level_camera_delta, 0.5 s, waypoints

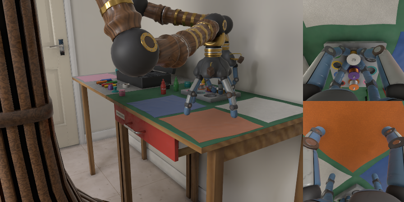R 211 275 936, 0 100 0, -49 0 87, 195, tips 0 -110 179, 109 0 179, 0 109 179, -109 0 179. L 308 273 1185, 0 100 0, -27 0 -96, 34, tips 0 27 178, 27 0 179, 0 -27 178, -26 1 179. Base. Camera 1134, -1 26 97, 100 3 0

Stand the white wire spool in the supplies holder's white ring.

R500500500500500500500 L499501500500500500507t500504500i504500500m500496500r496500500 B500500500
